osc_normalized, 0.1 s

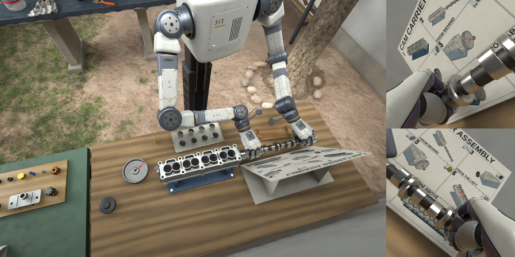R 540 -17 71, 41 1 -91, 91 -3 41, 0, tips 16 44 122, 20 56 124, 5 45 122, -13 51 122, -27 54 109. L 597 227 70, 40 22 -89, -91 0 -41, 0, tips 16 -41 123, 20 -49 125, 5 -45 122, -12 -69 121, -27 -81 109. Base. Camera 721 -444 950, -44 22 -87, 44 90 1

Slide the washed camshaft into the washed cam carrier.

[-0.002, -0.006, 0.001, 0.000, 0.000, 0.000, 1.00, 0.000, 0.000, 0.000, 0.000, 0.000, 0.000, 0.000, 0.000, 0.000, 0.000, 0.000, 0.000, 0.000, 0.000, 0.000, -0.004, -0.009, 0.001, 0.000, 0.000, 0.000, 1.00, 0.000, 0.000, 0.000, 0.000, 0.000, 0.000, 0.000, 0.000, 0.000, 0.000, 0.000, 0.000, 0.000, 0.000, 0.000, 0.000, 0.000, 0.000]
